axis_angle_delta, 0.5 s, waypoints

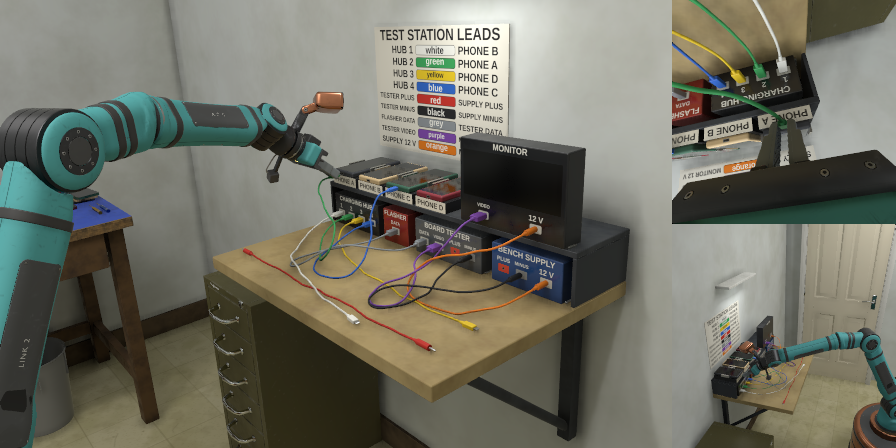R 1003 306 146, 78 -5 -63, 6 100 0, 11. Camera 67 -878 535, 59 74 -33, 77 -64 -7

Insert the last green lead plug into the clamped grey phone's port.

position: 1.3 0.0 0.0; rotation: 0.71 -0.66 -0.26 0.1; gripper: 0.0
